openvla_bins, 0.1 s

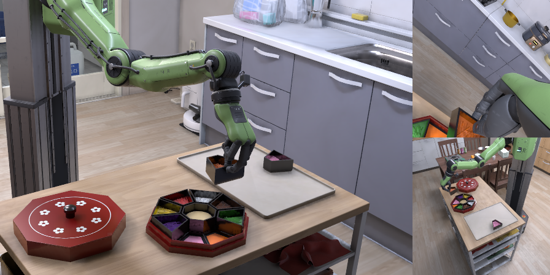R 55 61 1309, -26 87 43, 57 49 -66, 0, tips 15 39 124, 23 54 126, 7 54 125, -10 43 56. Base. Camera 788, 5 -92 -39

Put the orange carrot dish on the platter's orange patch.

128 134 130 128 128 128 0 128 128 128 128 128 128 128 128 128 128 128 128 128 128 128
